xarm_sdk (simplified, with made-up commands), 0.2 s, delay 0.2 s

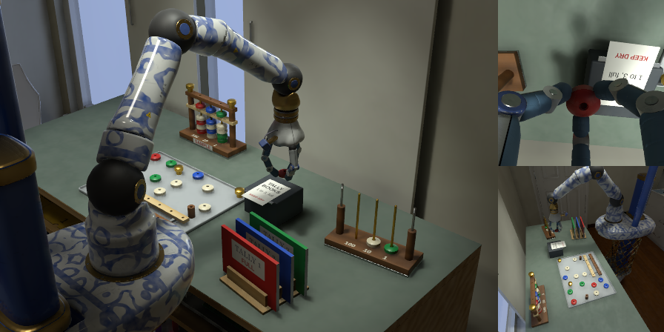R 564 10 171, 0 1 -100, 38 92 1, 27, tips 0 -19 146, 19 11 147, -21 12 146. Base. Camera -578 -988 1029, 62 61 -49, 70 -72 -1
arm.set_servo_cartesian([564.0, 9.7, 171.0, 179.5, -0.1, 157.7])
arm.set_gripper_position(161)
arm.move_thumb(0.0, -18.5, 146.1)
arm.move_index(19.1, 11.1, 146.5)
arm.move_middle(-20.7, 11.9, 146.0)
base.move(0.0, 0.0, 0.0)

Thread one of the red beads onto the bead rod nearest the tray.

arm.set_servo_cartesian([599.4, -99.7, 202.5, 179.6, 0.1, 157.7])
arm.set_gripper_position(74)
arm.move_thumb(0.0, -8.5, 141.5)
arm.move_index(5.0, 2.9, 139.5)
arm.move_middle(-7.8, 5.5, 140.8)
base.move(0.0, 0.1, 0.0)
